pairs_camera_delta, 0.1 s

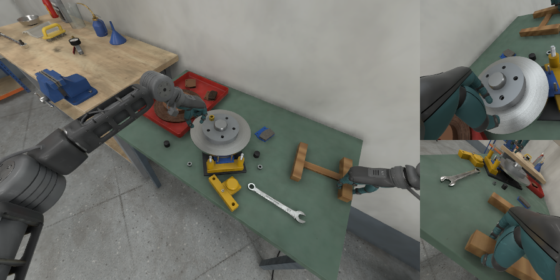R 495 178 618, 0 61 79, -86 -40 30, 13, tips 14 28 124, 15 68 125, 6 44 64, -10 41 57. L -51 -66 656, 0 61 79, -83 44 -34, 14, tips 15 -26 124, 15 -68 125, 6 -43 74, -10 -40 66. Base. Camera 622, 0 -61 -79

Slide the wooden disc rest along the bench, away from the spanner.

R: position x=+18 y=-29 z=+21 rotation rx=+0.1 ry=+0.2 rz=+0.3 grip=-13 thumb thumb_x=+4 thumb_y=+33 thumb_z=-14 index index_x=+6 index_y=-33 index_z=-14 middle middle_x=+0 middle_y=+0 middle_z=-1 ring ring_x=+0 ring_y=+0 ring_z=+0 | L: position x=+0 y=+0 z=+0 thumb thumb_x=+0 thumb_y=+0 thumb_z=+0 index index_x=+0 index_y=+0 index_z=+0 middle middle_x=+0 middle_y=+0 middle_z=+0 ring ring_x=+0 ring_y=+0 ring_z=+0 | base forward=+0 left=+0 turn_left=+0.0
